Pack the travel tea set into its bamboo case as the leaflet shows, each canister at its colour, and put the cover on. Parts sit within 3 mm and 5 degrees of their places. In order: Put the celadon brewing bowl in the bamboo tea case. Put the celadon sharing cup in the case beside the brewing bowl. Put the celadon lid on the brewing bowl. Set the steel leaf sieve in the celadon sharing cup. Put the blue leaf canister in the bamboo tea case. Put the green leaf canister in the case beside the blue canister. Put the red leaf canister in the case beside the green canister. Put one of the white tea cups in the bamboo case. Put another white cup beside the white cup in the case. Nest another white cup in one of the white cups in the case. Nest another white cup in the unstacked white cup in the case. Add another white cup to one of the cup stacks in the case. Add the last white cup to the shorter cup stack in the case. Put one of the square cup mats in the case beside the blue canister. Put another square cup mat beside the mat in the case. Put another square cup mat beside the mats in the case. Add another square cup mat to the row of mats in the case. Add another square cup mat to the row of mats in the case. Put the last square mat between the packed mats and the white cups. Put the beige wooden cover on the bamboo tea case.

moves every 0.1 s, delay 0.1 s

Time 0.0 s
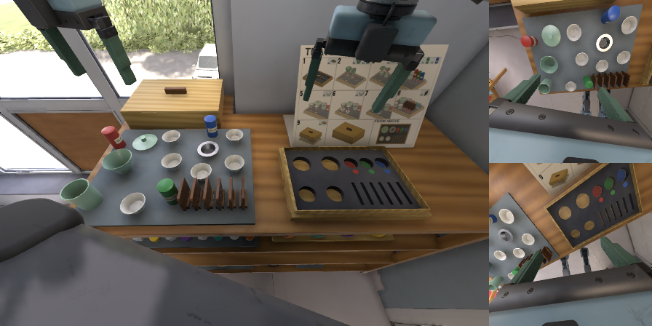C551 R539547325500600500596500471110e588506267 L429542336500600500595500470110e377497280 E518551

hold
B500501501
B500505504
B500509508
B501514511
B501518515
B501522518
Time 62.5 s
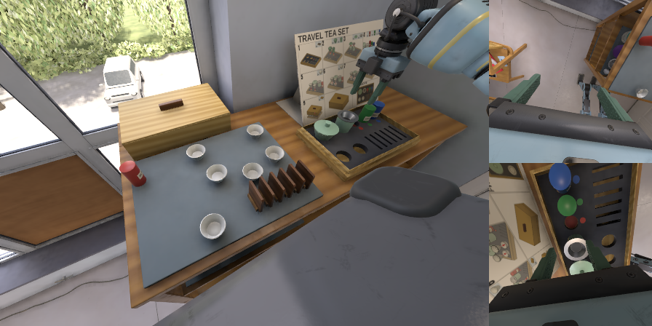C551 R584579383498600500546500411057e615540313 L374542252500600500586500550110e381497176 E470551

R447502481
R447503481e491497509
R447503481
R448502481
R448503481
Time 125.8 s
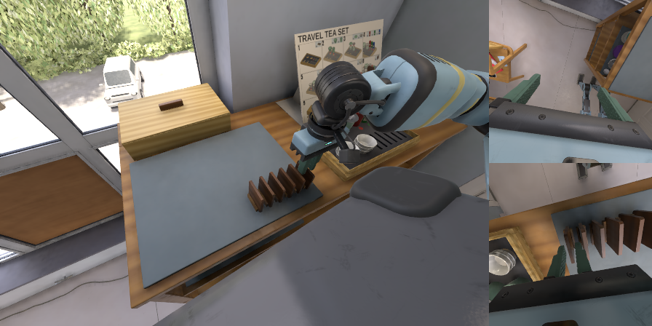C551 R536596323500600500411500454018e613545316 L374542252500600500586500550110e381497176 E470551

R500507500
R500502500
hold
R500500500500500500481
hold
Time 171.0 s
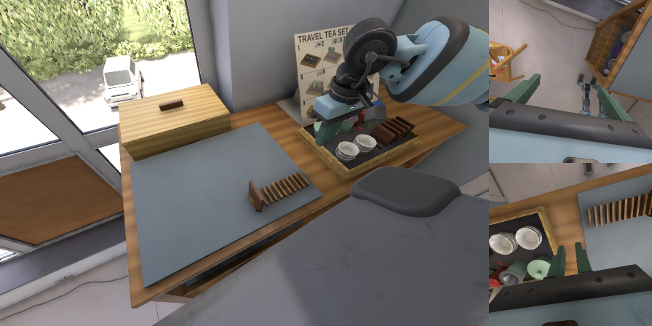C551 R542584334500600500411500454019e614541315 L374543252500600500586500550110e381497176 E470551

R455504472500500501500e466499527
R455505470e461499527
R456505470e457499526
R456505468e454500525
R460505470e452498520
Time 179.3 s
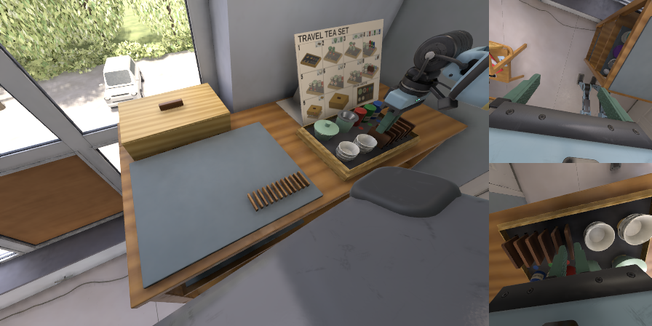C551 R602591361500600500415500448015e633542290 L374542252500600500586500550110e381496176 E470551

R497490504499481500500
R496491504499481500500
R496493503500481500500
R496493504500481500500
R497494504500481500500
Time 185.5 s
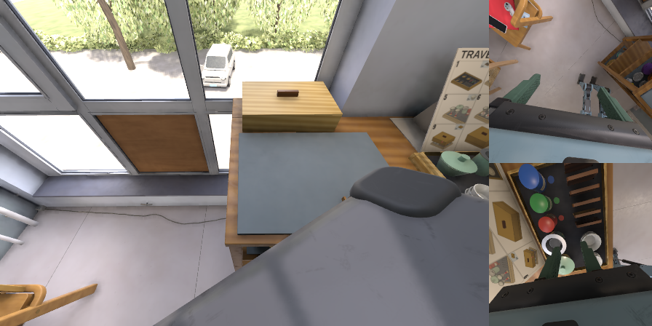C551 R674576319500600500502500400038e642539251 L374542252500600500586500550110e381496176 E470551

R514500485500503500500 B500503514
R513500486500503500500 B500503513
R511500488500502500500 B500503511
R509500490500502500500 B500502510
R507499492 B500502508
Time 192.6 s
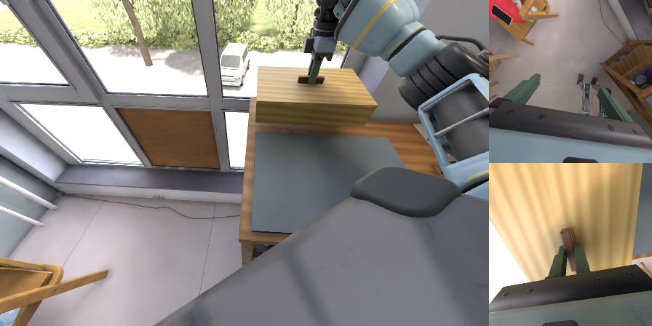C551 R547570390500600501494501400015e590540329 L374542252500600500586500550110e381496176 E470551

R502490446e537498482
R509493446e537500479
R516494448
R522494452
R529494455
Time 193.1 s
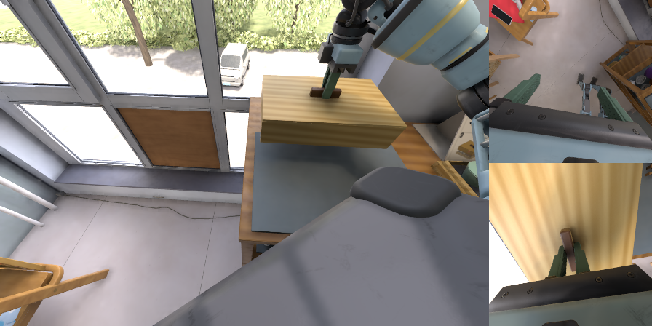C551 R553567362500600501494501400015e611540317 L374542252500600500586500550110e381496176 E470551

R534493458
R538493461
R541494464
R544494468
R545494471
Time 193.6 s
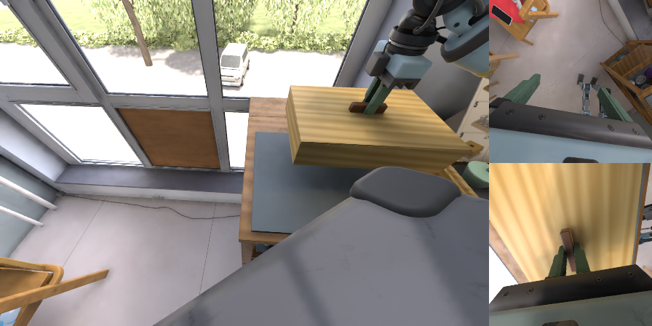C551 R574565343499600501495500400015e629540296 L374542252500600500586500550110e381496176 E470551

R546494472
R547493474
R549493476499501499500e517488448
R549494479e512477446
R549493480e507472446
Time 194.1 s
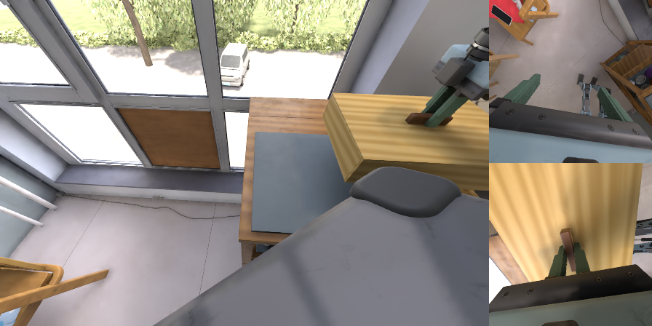C551 R600562330499600500495500400015e640534269 L374542252500600500586500550110e381496176 E470551

R549492481e501469449
R549492482e496468454
R550493484e495478463
R551493485500500499500
R551493486
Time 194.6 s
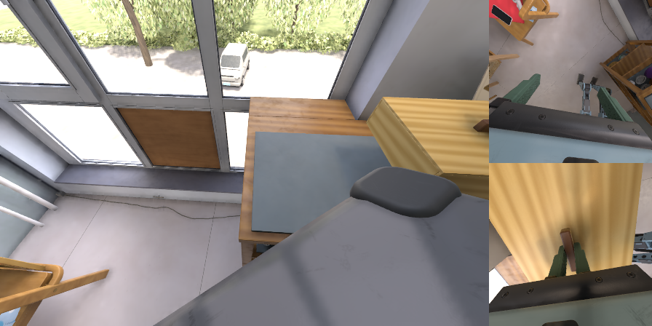C551 R628560321499600500495500400015e639522246 L374542252500600500586500550110e381496176 E470551

R551493486
R552494486
R552494487
R552494488499501500500
R551496489e499493505
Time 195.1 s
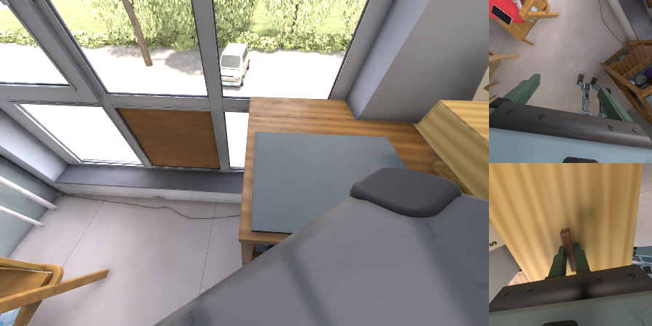C551 R656557314499600500495500400015e638522241 L374542252500600500586500550110e381496176 E470551

R551499490e498490507
R550505491e500497510
R547513492
R535521494
R521525497
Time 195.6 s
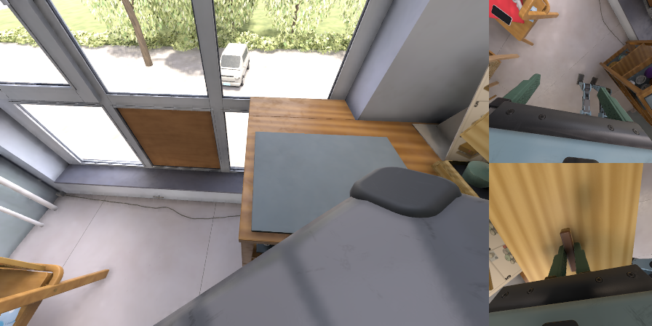C551 R681563309499600500495500400015e639522246 L374542252500600500586500550110e381496176 E470551

R508523499
R501519500
R499517501
R499517500
R500514500
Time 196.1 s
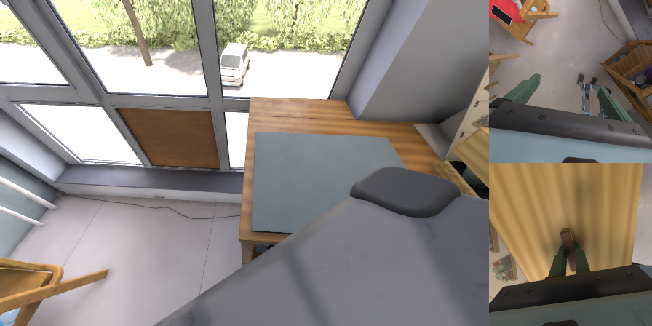C551 R684575309500600500495500400015e640526246 L374542252500600500586500550110e381496176 E470551

R500509500
R499503500
R499500500
hold
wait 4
R498498499
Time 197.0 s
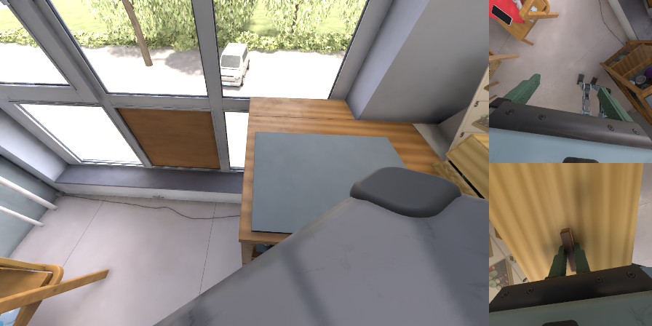C551 R684578309500600500495500400015e640527246 L374542252500600500586500550110e381496176 E470551

hold
hold
hold
R500499500
R501501500
R501504500
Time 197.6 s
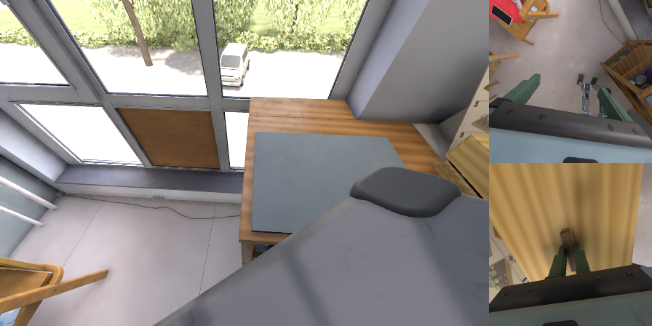C551 R683579309500600500495500400015e640528245 L374542252500600500586500550110e381496176 E470551

R500507500e501507499
R499508500
R499508500
R500507500
R499507500
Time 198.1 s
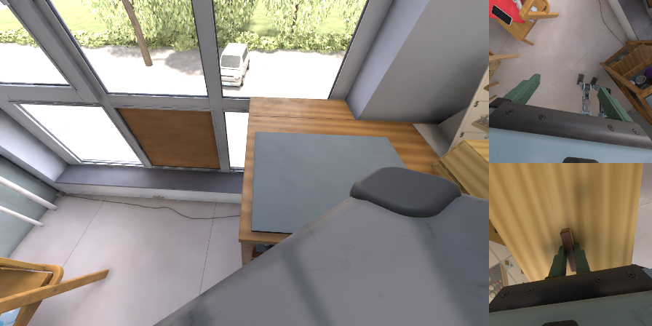C551 R684584309500600500495500400015e640530245 L374542252500600500586500550110e381496176 E470551

R499504500
hold
hold
R499500500499500500516
hold
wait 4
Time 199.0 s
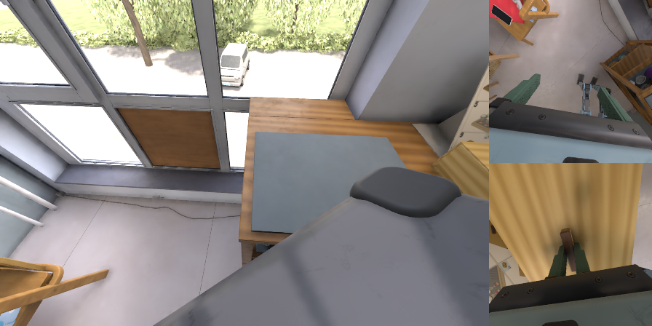C551 R684585310500600500495500400015e640531245 L374542252500600500586500550110e381496176 E470551

hold
hold
R501499500
R500490500
R499479500
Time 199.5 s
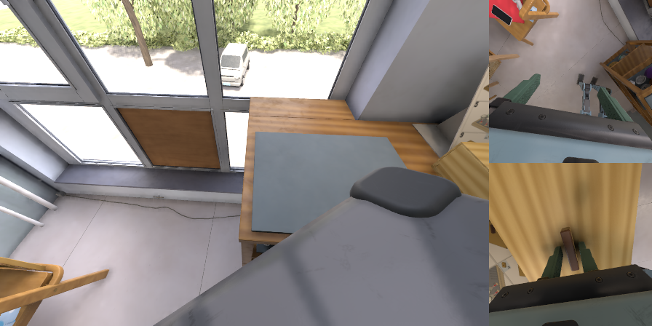C551 R684584310500600499495499400031e640530245 L374542252500600500586500550110e381496176 E470551

R496468498
R492461496
R486461493e496487490
R481466491
R483475493
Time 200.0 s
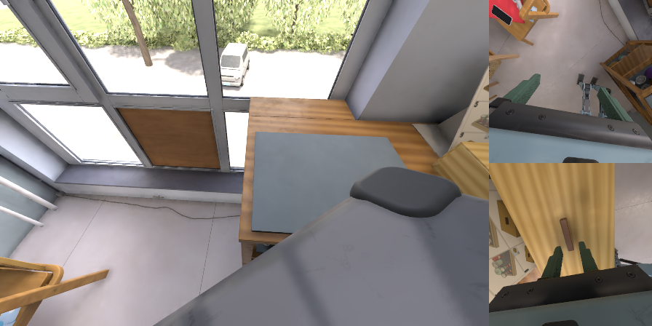C551 R679566307500600500495500400031e639523241 L374542252500600500586500550110e381496176 E470551

R488484495
R493492497
hold
hold
hold
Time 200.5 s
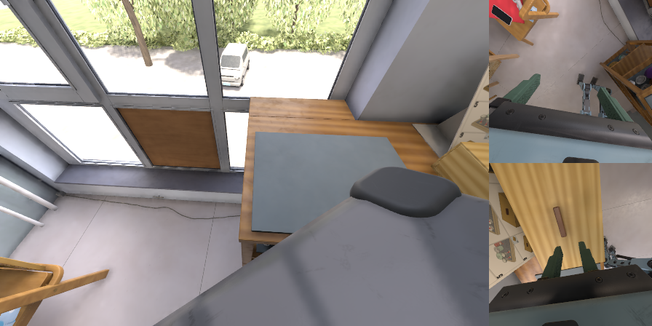C551 R674560305500600499495499400031e638521239 L374542252500600500586500550110e381496176 E470551

hold
hold
R501501501
hold
hold
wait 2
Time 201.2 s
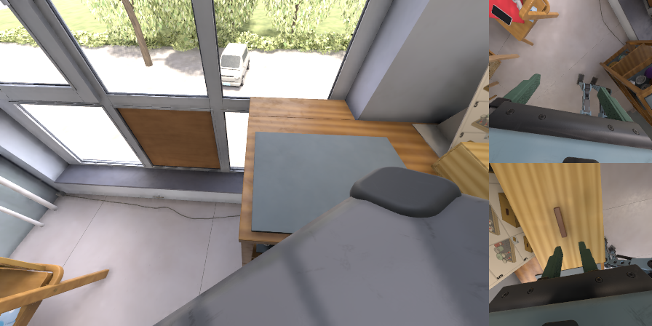C551 R675560306500600499495499400031e638521239 L374542252500600500586500550110e381496176 E470551

hold
hold
hold
hold
hold
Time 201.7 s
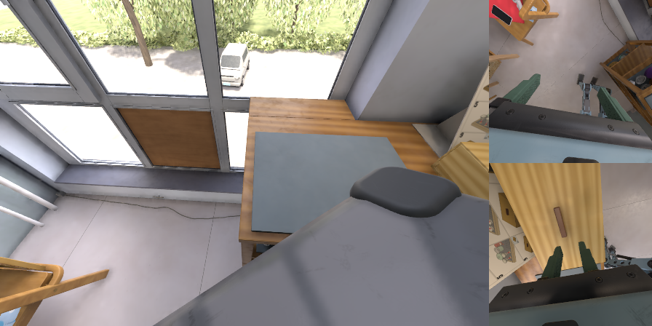C551 R675560306500600499495499400031e638521239 L374542252500600500586500550110e381496176 E470551

done
